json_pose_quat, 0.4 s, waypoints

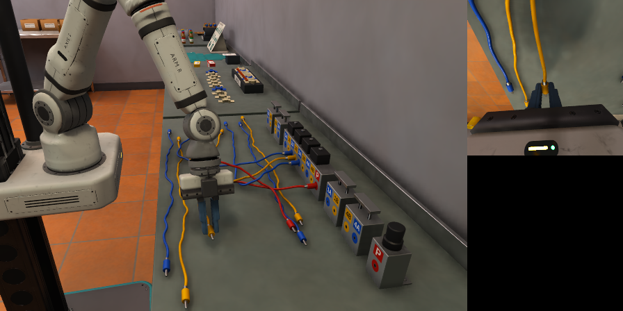R 390 -340 908, 1 -34 -94, 100 4 -1, 13. Base. Camera 303 -938 1377, 20 88 -44, 98 -22 1
{"arm": {"position": [0.390, -0.340, 0.908], "rotation": [0.122, 0.683, 0.710, -0.123], "gripper": 0.013}, "base": [0.000, 0.000, 0.000]}

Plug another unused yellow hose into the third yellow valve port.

{"arm": {"position": [0.412, -0.312, 0.986], "rotation": [0.144, 0.502, 0.848, -0.092], "gripper": 0.000}}
